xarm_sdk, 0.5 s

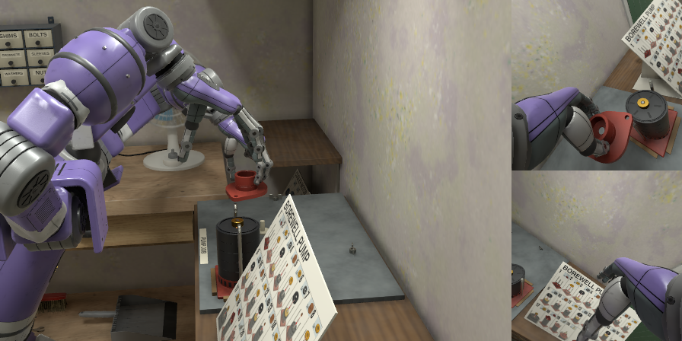R 379 -242 393, 0 0 -100, 100 0 0, 96, tips 15 -12 123, 21 106 124, 4 106 125, -13 107 122. L 451 124 219, 0 0 -100, -87 49 0, 45, tips 16 -15 125, 24 -76 126, 6 -76 125, -10 -43 56. Base. Camera 344 -1233 707, 9 94 -33, 99 -10 -3
right.set_servo_cartesian([378.7, -242.4, 393.0, -180.0, 0.0, 90.0])
right.set_gripper_position(850)
right.move_thumb(14.9, -12.0, 123.1)
right.move_index(21.1, 105.6, 124.2)
right.move_middle(3.9, 106.3, 125.3)
right.move_ring(-12.5, 106.7, 121.6)
left.set_servo_cartesian([450.6, 124.5, 218.6, -179.9, 0.3, -119.6])
left.set_gripper_position(401)
left.move_thumb(15.7, -15.4, 124.7)
left.move_index(24.0, -75.7, 125.6)
left.move_middle(6.3, -75.6, 125.5)
left.move_ring(-10.1, -42.8, 55.7)
base.move(0.0, 0.0, 0.0)

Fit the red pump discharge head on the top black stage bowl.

right.set_servo_cartesian([378.6, -243.0, 393.3, -180.0, -0.1, 90.0])
left.set_servo_cartesian([429.1, 46.8, 218.8, -179.7, 0.3, -98.4])
left.set_gripper_position(269)
left.move_thumb(16.7, -37.6, 120.6)
left.move_index(22.4, -63.7, 123.5)
left.move_middle(6.3, -64.7, 122.4)
left.move_ring(-10.1, -42.0, 56.2)
base.move(0.0, 0.1, 0.0)
